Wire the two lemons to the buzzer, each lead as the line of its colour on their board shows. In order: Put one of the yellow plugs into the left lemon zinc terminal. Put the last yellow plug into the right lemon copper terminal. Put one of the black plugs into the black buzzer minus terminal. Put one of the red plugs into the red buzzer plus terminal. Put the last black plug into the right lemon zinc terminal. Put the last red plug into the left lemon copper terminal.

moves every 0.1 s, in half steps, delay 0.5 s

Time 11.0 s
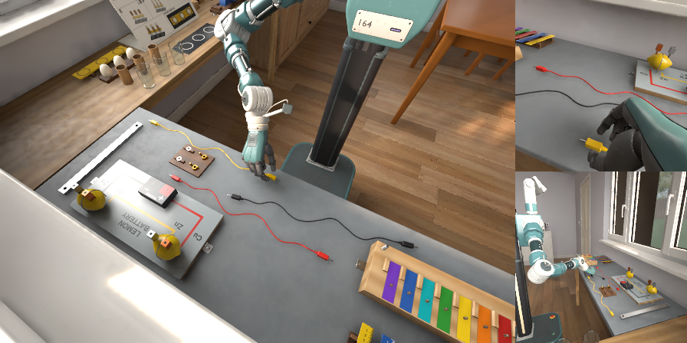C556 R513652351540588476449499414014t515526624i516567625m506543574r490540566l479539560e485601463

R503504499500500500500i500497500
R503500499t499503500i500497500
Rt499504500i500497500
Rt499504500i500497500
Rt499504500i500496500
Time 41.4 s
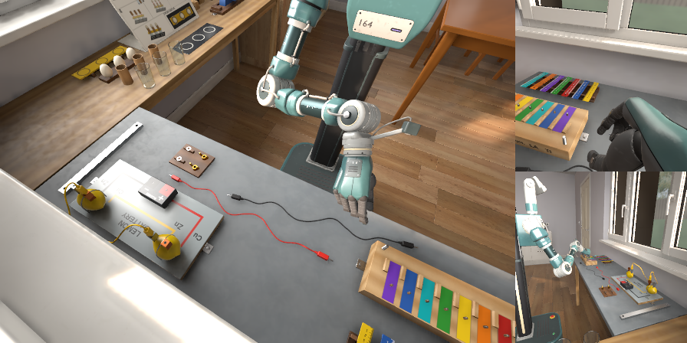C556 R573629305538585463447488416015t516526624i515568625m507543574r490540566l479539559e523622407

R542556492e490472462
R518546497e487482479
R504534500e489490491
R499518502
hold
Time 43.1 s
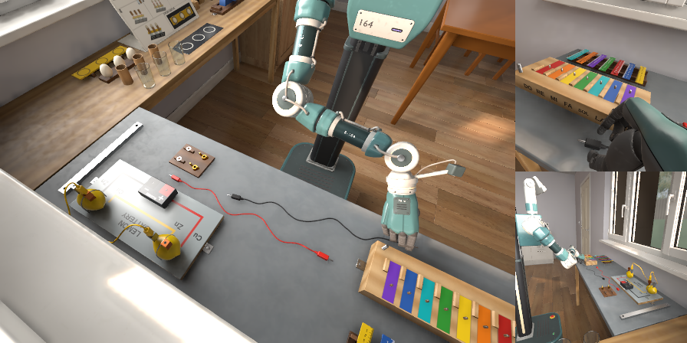C556 R601651297539588474458492410015t516526624i515568625m507543574r490540566l479539559e531613389

R499508502t499503501i500495500e492490490
R499510502e493488491
R502500501500500500500t499504500i500495500e500500500
Rt499505500i501494500
Rt499505500i501494500
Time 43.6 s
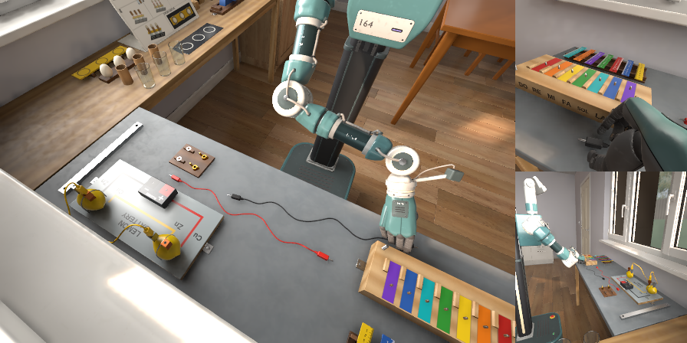C556 R601653297539588473455492411015t516526624i515568625m507543574r490540566l479539559e530611387

Rt499505500i501494500
Rt499505500i501494500
Rt499506500i501494500
Rt499504499i500496499
Rt500509497i501491496m500500498r500500498l500500498
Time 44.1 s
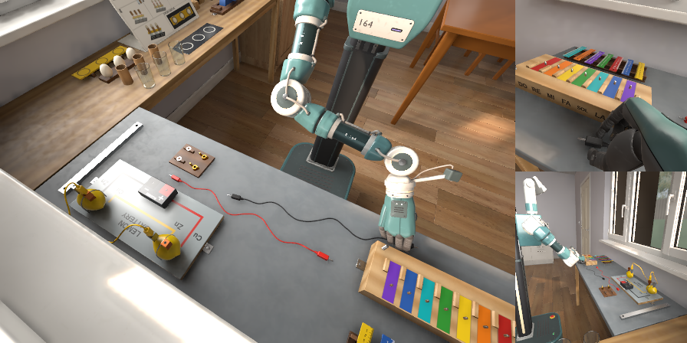C556 R601654297540588473455493411008t516529624i515562626m507544574r490540566l479539559e529610385

Rt500514495i502486494m500500497r500500497l501500497
Rt500513496i502488495m500500497
Rt500511496i502490496m500500497r500500497l501501497
Rt500506498i501494498m500500497r500500497
Rm500500497l500500498
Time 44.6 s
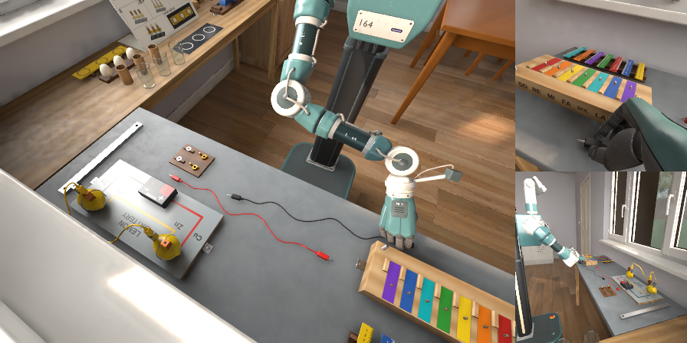C556 R601653297539588472455492411002t516533625i516557627m507544574r490540566l479539559e529610386

Rm500500497r500500497l500500498
Rm500500497r499501498l500501498
hold
hold
Rr500501499
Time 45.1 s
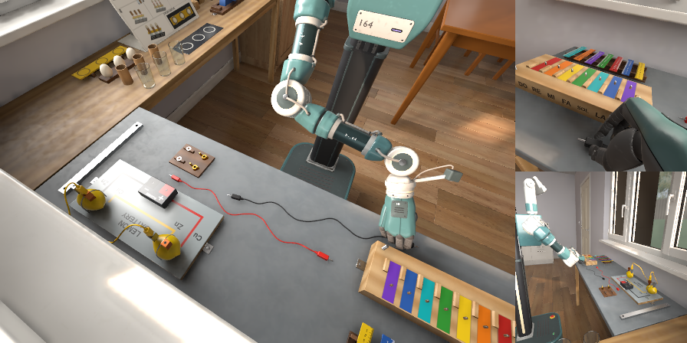C556 R601654297539588473455492411001t516534624i517556625m507544570r491540561l479540555e529610386

R499500502
R499502502
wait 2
R502500501t500505498i501495498
Rt500501500i500499500e494488490
R502498501t500499500i500501500
R500494500t500498500i500501500e490482485
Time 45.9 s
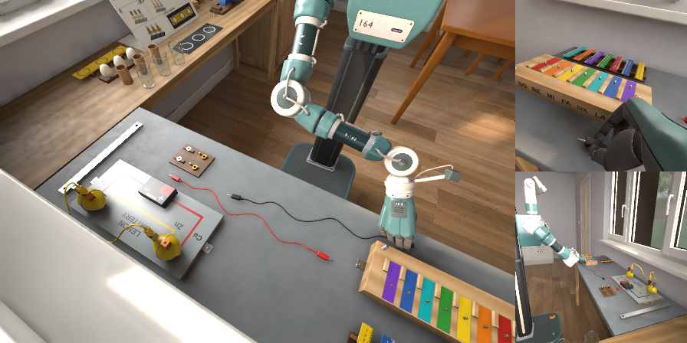C556 R601654297539588472455492411001t516533624i516556626m507544566r490541558l479541553e529610386

R501492503t500498500i500502500e493488489
R502488501t500497500i500503500
R502486501t500494500i499508500m500500502r500500502l500500501
R502484501t499498500i499504500m500500505r500498503l500500503
R502484501t499495500i499507500r500498503
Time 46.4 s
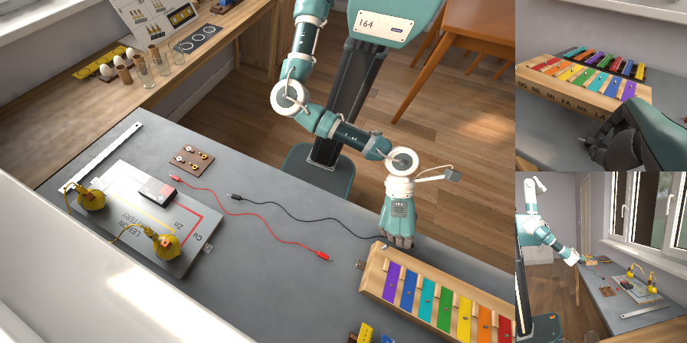C556 R601654297539588473455492411003t517532625i516558626m507544566r490541558l479541553e528608384

R502488501t499498500m499500505r500498503l500500503
R500490500m499499503r500500502
R501494503m500500502r500500502l500500502
Rm500500502r500500502
Rr500500502
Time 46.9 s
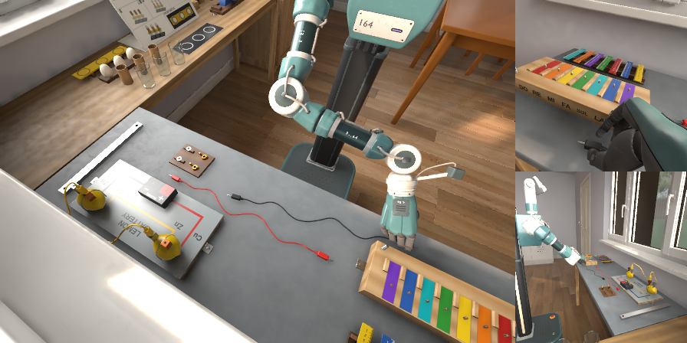C556 R601651297539588472455492411011t516527624i516564626m507544568r490541560l478541554e527607383

Rl500499501
Rr500501502l501498502
hold
hold
R502504501
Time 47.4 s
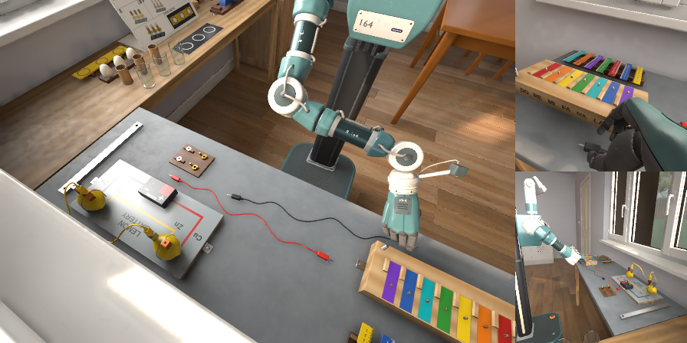C556 R601649297539588472455492411015t515525624i515568626m506543574r490539564l478541558e526606383

R502508501502498501500
R502510501503496499500
R502508501
R500510500
R502510501502498501500
R502510501
R502508501503498499500
